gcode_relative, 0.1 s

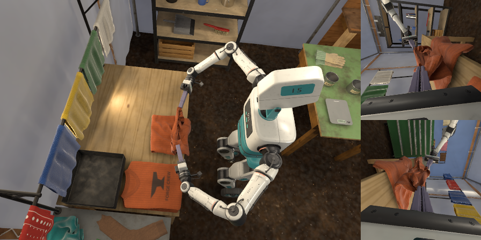R 512 -178 930, 25 95 -18, 19 14 97, 2. L 511 111 930, 25 -95 -18, -18 14 -97, 3. Base. Camera 543 628 2304, -2 -46 -89, -100 -6 6

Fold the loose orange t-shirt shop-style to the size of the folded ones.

T1 G91 G1 X2.4 Y0.4 Z2.1 A-1.0 B-1.0 C1.2 S0.0
T2 G91 G1 X2.4 Y-0.4 Z2.1 A0.8 B-1.3 C-1.0 S1.1
